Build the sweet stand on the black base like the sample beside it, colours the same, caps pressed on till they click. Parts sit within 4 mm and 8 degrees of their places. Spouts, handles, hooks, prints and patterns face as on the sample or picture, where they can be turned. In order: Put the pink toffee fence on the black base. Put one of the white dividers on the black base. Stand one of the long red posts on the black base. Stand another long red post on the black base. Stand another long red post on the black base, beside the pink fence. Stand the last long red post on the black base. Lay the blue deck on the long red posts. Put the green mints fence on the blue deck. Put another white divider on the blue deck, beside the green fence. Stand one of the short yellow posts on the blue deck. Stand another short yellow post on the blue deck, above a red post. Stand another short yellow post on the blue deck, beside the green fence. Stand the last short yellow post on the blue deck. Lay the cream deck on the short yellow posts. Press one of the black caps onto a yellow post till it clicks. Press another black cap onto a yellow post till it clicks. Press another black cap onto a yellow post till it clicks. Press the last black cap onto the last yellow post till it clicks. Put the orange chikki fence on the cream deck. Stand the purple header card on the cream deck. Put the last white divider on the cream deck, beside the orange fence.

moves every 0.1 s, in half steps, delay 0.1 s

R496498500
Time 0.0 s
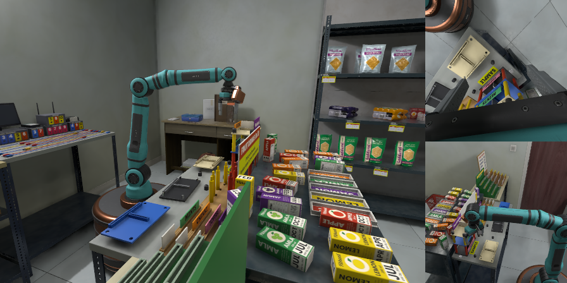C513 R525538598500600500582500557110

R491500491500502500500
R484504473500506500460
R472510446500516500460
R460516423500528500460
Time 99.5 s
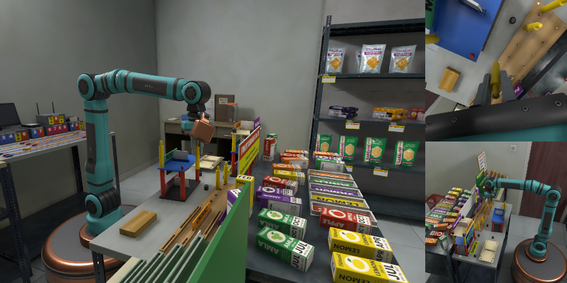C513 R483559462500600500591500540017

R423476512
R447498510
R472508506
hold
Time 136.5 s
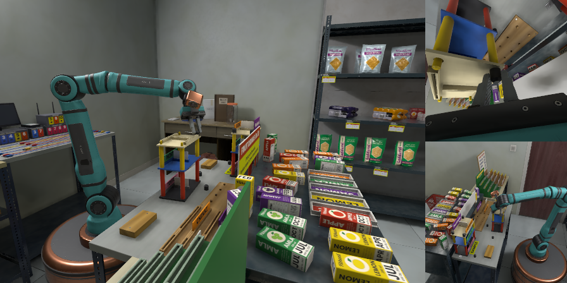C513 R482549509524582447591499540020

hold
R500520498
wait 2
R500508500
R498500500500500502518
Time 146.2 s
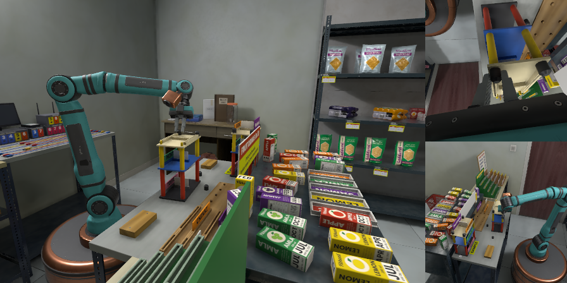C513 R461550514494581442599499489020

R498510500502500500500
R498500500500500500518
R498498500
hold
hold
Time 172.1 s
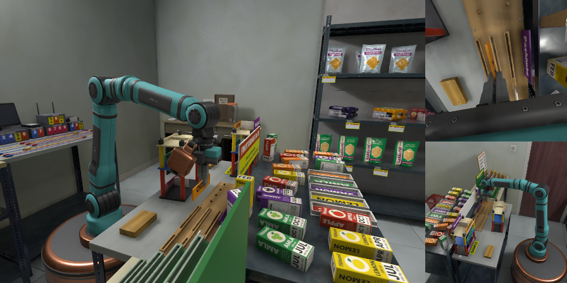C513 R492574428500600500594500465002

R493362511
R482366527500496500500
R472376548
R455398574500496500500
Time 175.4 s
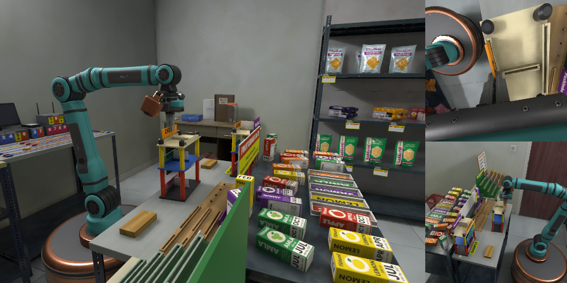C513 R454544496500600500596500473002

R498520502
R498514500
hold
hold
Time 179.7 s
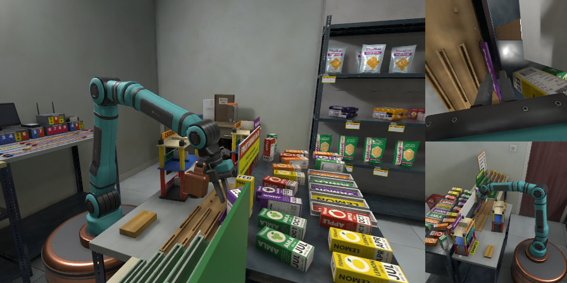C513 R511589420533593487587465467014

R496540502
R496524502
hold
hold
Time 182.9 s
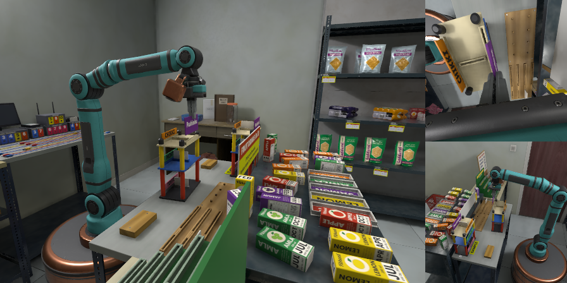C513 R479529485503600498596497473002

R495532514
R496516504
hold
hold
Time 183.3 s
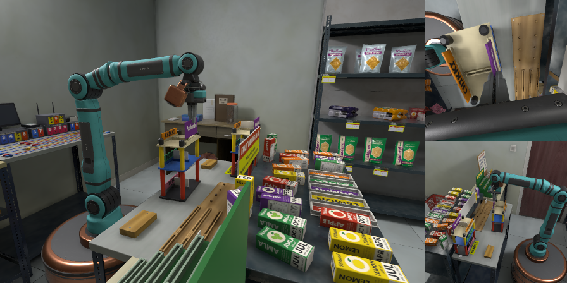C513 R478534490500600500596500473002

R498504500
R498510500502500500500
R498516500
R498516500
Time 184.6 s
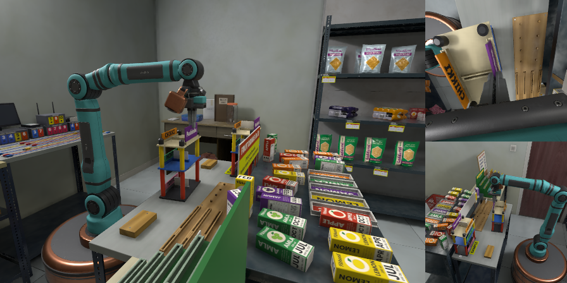C513 R478539490500600501596500473002

hold
hold
R498496502
hold
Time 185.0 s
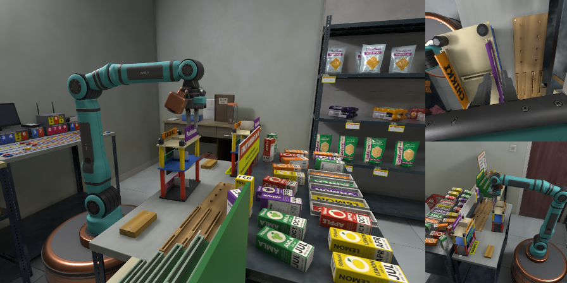C513 R478540489500600501596500473019

hold
hold
R496494500
R496476500
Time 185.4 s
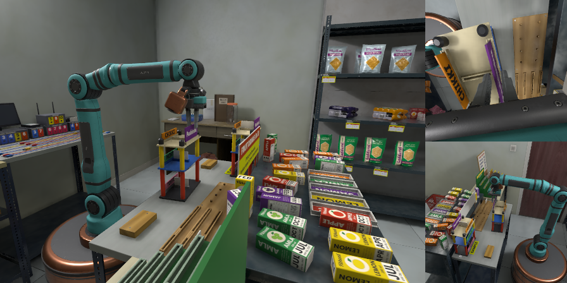C513 R478539490500600501596500473019

R500456498
R513436485496500500500
R530434466494502502500
R546470440490502503500
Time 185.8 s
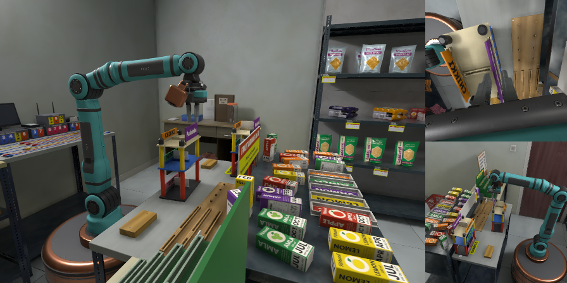C513 R480532488500600500596500473019

R556516420490502503500
R549550402488502503500
R536564393488502503500
R520566388486504503500
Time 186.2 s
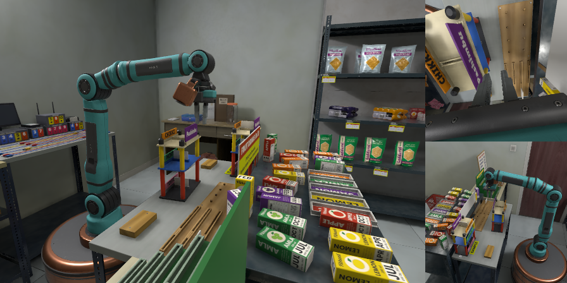C513 R489534474498600494596500472019

R509568385486504503500
R503568383486504503500
R499568384486502503504
R495568384486502503500
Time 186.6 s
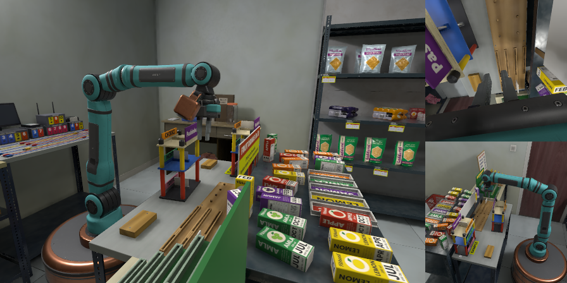C513 R491546454496599487595500470019

R493568384486502503500
R491566384486504503500
R491568384486504503500
R491566384486502505500
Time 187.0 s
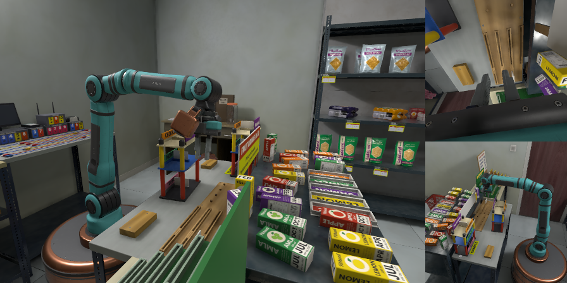C513 R490558434493598480595500468023

R491568384486502505500
R491566384486502505500
R491568384486504503500
R492566386486504503500
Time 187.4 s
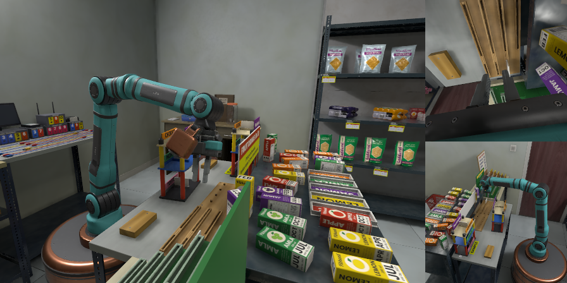C513 R489571414490596473594501467023

R492568386486502503500
R492570394486502503500
R493570404488502503500
R493564430490502503500
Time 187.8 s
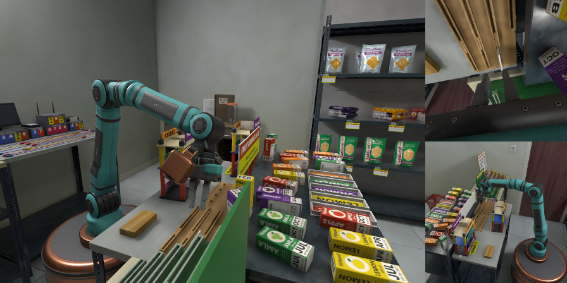C513 R488583395487593466594500465023

R495550456
R497530480
R497512492
hold
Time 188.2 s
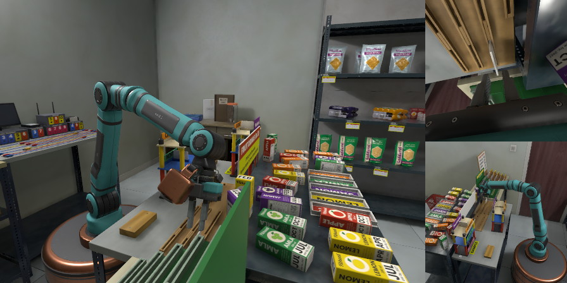C513 R487591387486592464594500465023

hold
hold
R498510500
R498524502
R498540502
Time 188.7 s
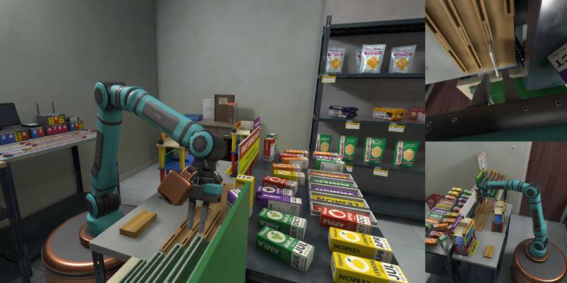C513 R487593387486592463594500465023

R498544500
R498542500
R498532500
R498518500
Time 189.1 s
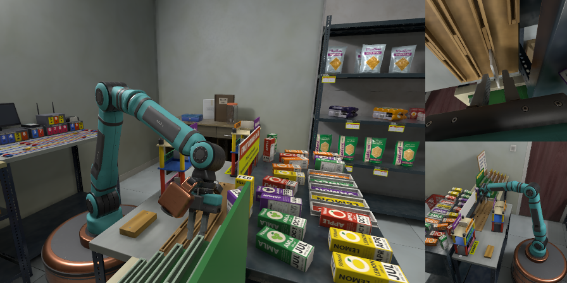C513 R487601387486592464594500465023

hold
hold
R498496502500502500477
hold
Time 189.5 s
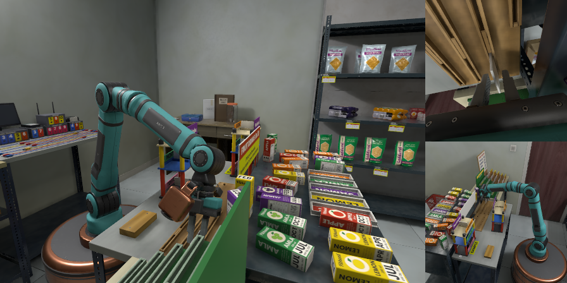C513 R487602387486592463594500465023

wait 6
R496496500
hold
hold
R498476500
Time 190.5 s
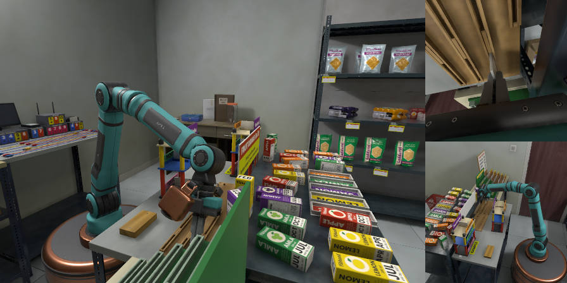C513 R487602387486592464593500464002

R498452502500498500500
R493422513500492500500
R488404529500482498500
R478398554500470500500
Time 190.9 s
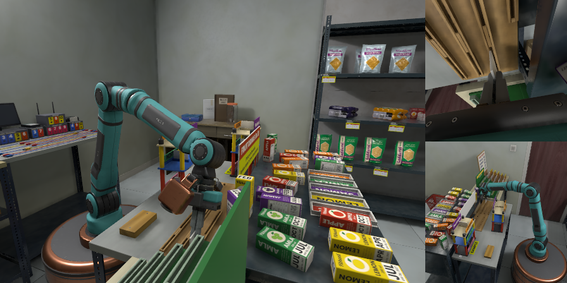C513 R487596387486592463594500465002

R470398576500462498500
R463406593500456500500
R459412601500454500500
R458418607500452500500
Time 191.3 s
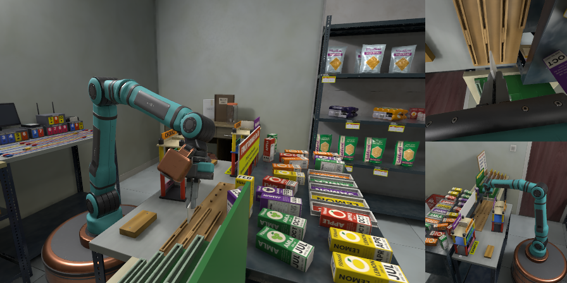C513 R483579399494592461599500485002

R458420607500452500500
R458422609502452498500
R458422609502452500500
R458422609502452500500
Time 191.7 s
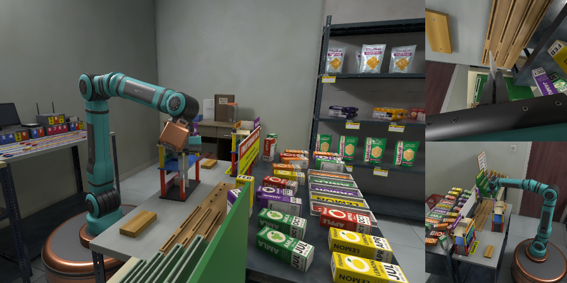C513 R476565417505592461599500514002

R458422609500452500500
R458422611500452498500
R456422612502452498500
R458422613502452500500
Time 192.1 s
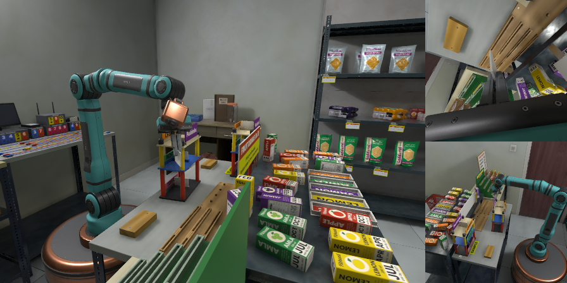C513 R469552437517592464591500542002

R462420613502452500500
R466420615500454500500
R473420616502454500500
R481422620502452500500
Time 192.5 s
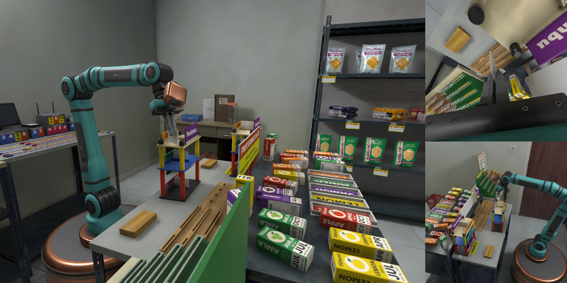C513 R463538456526592470575500567002

R493426621502452500500
R511442622502452500500
R525468614502452500500
R529524590502454500500
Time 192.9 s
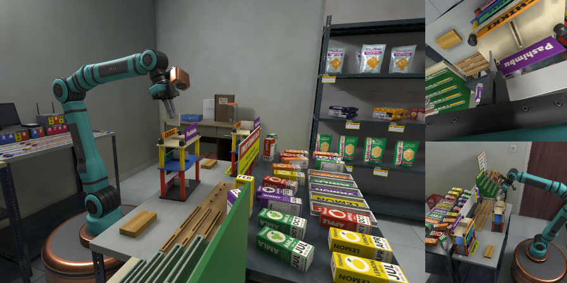C513 R461526477533592479553500585002

R522570558502460500500
R512588529502472500500
R505574512502484498500
R500544504500492500500
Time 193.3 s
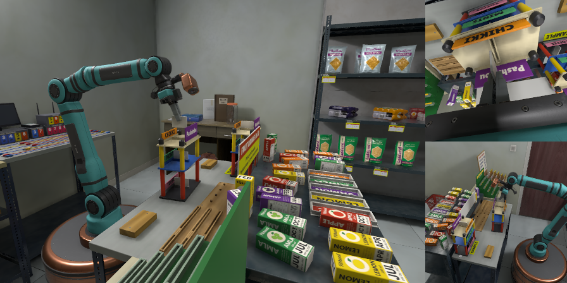C513 R466534489537592488530500595002

hold
hold
hold
R498498502
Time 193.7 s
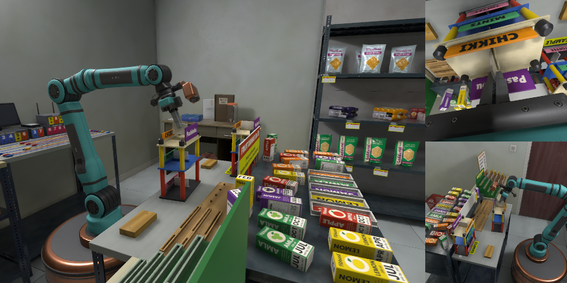C513 R466539490537592490526500596002

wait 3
R500500502
hold
hold
R498498502
hold
hold
R498504502
R498512504
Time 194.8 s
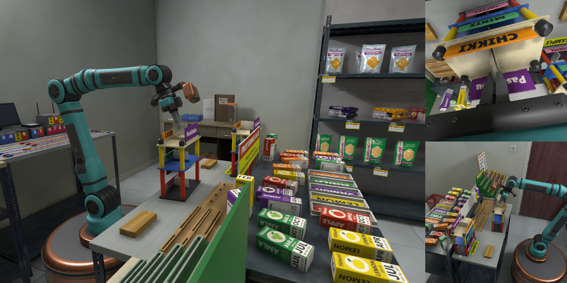C513 R466540490537592490527500596002

R498518504500500498500
R498520502
R498520502
R500518500500500500500
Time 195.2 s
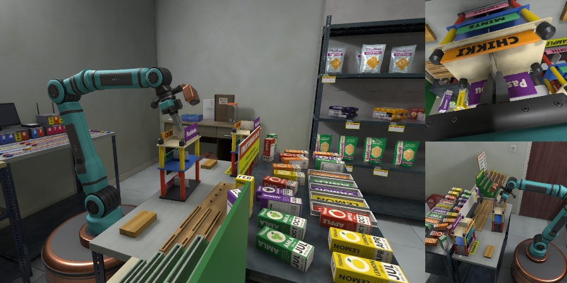C513 R466543490538592490527500596002

R498514502
R498506502
hold
hold
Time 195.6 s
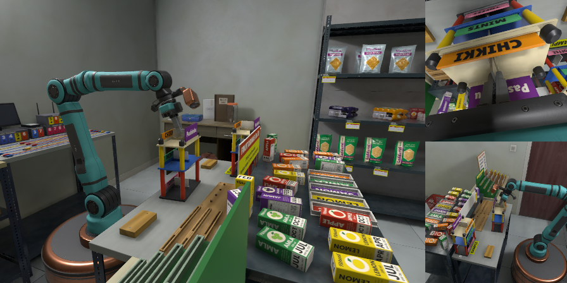C513 R466545490538592490527500596002

hold
hold
hold
hold
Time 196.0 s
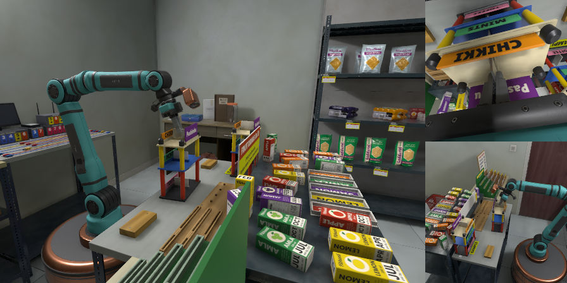C513 R466545490538592490527500596002

hold
hold
R498498502500500500517
hold
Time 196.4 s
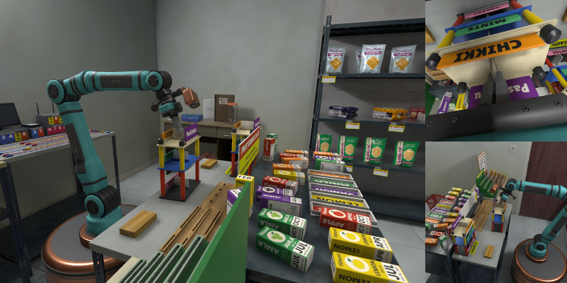C513 R466545490538592490527500596002

hold
hold
hold
R498488500
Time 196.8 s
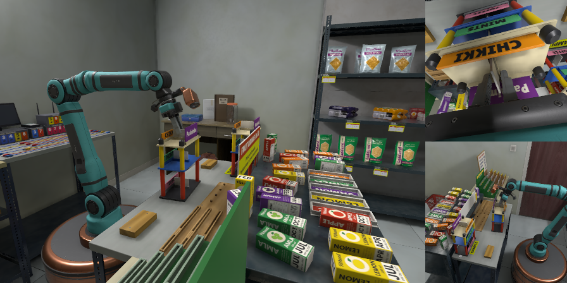C513 R466545490538592490527500596019

R498470500
R492446503
R481426509500500500540
R457420517500500500540
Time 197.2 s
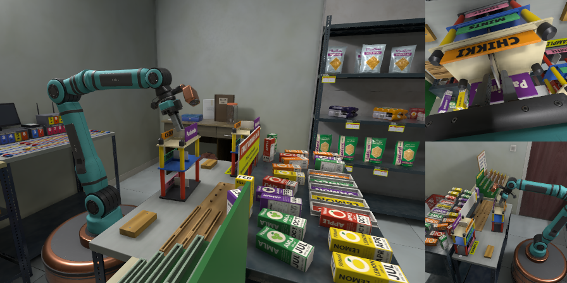C513 R466541490538592490527500596019

R432426527500500500540
R414442532500500500540
R408458535500500500530
R422480530
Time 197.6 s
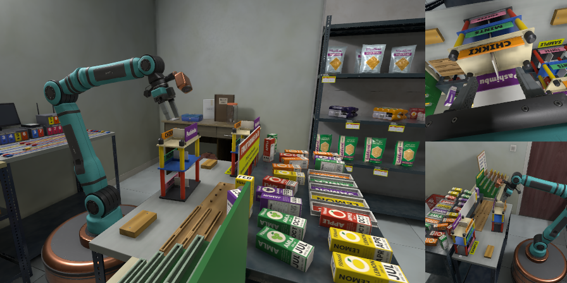C513 R456529494538592490527500596082

R445502522
R471512512
hold
hold
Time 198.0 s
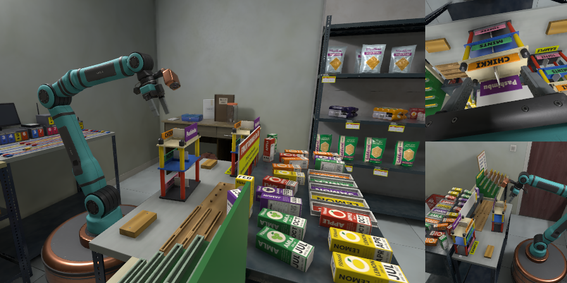C513 R445527498538592490527500596090

hold
hold
hold
hold
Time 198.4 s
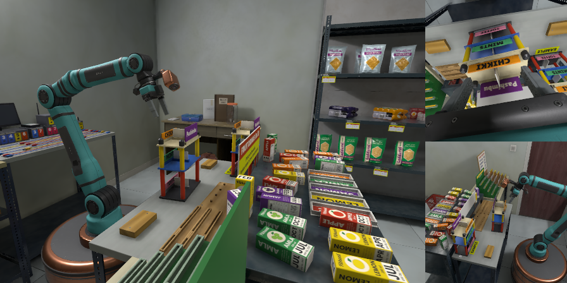C513 R445528498538592490527500596090

R500500502
hold
hold
hold
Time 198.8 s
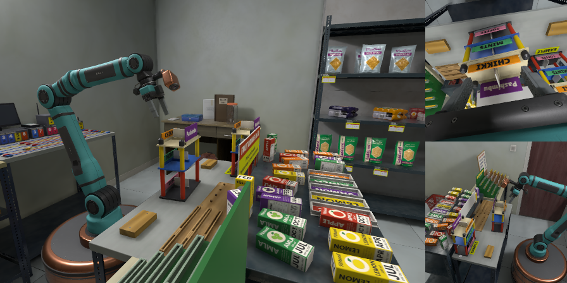C513 R445528498538592490527500596090

R500498500
done
